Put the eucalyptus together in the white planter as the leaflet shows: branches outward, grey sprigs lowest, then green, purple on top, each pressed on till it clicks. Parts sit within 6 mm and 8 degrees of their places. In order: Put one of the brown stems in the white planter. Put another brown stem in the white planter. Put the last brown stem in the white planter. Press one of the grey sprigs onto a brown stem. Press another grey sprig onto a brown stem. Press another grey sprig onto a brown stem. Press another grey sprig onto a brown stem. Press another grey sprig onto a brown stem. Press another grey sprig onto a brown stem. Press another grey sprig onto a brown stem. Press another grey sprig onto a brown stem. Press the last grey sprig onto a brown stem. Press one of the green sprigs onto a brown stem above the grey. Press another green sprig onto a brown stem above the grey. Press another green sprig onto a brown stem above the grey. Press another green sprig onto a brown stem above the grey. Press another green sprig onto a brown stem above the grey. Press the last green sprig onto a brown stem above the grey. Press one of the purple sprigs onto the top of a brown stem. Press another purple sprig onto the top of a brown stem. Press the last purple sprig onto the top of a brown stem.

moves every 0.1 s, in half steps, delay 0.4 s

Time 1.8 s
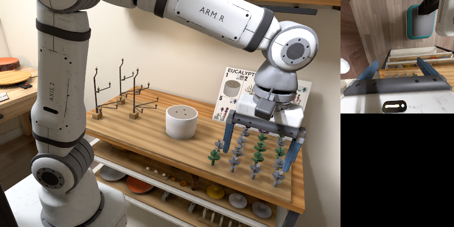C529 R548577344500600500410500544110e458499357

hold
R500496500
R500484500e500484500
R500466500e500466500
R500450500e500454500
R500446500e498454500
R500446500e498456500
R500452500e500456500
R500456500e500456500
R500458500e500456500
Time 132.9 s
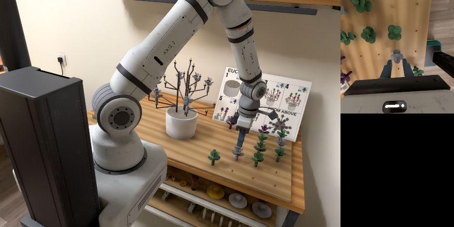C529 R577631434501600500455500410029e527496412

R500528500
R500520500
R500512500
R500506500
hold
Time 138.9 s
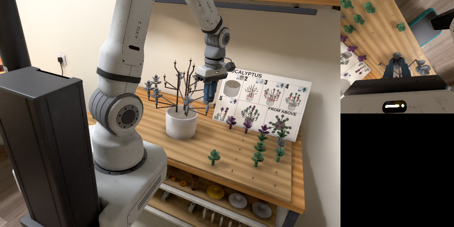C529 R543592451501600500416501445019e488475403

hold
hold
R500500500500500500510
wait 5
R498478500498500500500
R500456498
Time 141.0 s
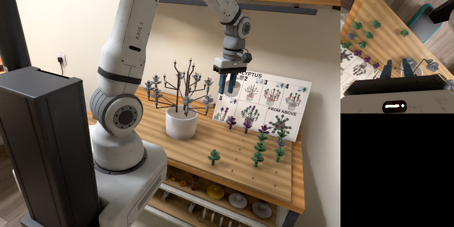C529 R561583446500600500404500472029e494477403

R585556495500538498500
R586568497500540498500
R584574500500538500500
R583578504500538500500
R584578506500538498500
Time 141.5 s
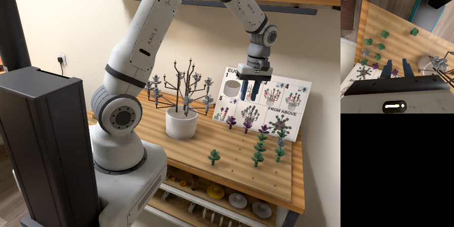C529 R582591444500600499400500505029e511484408

R585576510500540498500
R583572512500540498500
R584570516500538498500
R583568519500538498500
R581564521500536500500
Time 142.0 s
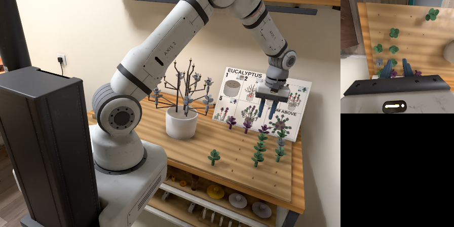C529 R603610445499600499408500538029e532501414

R573556521502534500500
R558544519501526498500
R540532513500518498500
R520516507500510498500
hold
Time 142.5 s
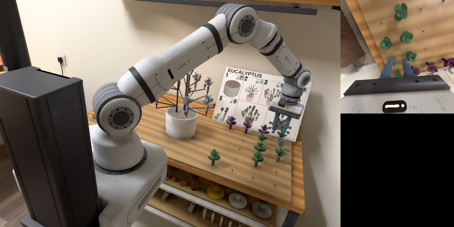C529 R623627450498600499425500566029e549523419

R500500500
hold
hold
R500510502
R499520502
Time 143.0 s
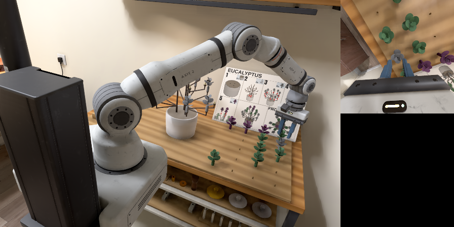C529 R629631452500600499431500572029e552531420

R498530500
R500532500
R500528498
R500522500
R500512500
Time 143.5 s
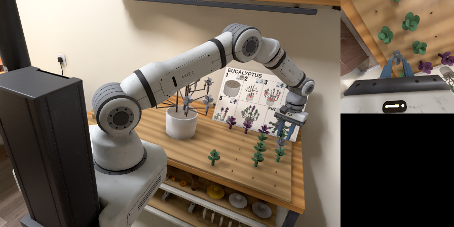C529 R629635452500600499431500572029e553533420

hold
R500500500
R500500500500500500471
hold
hold
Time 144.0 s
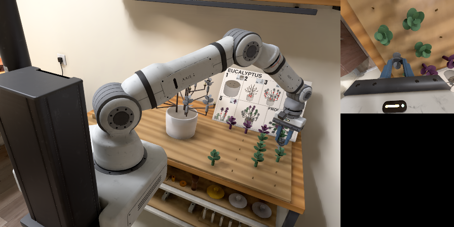C529 R629639452500600499431500572029e554535421

hold
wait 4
R498488500
R496474499
R487454497500494500500
R472442497500486500500
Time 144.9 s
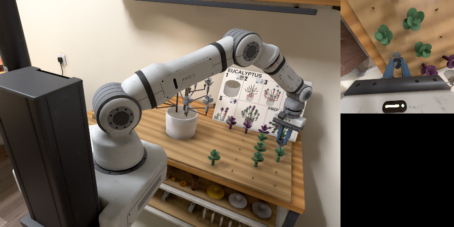C529 R629639452500600499431500572019e554535421

R454430497500476500500
R435424497500468502500
R427418497500464502500
R423416498500462500500
R424414502498462500500
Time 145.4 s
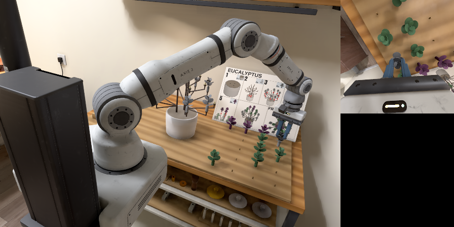C529 R622626452500600499423501564019e549524420

R425416504499462502500
R425416506499462502500
R426418508500462502500
R427422512500462500500
R427430514500462500500
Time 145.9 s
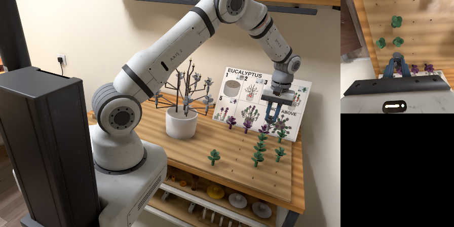C529 R605607452500600499408501539019e533502416

R430444517500462500500
R431456519500462502500
R429472522499462502500
R430484524499462502500
R430494526500462500500
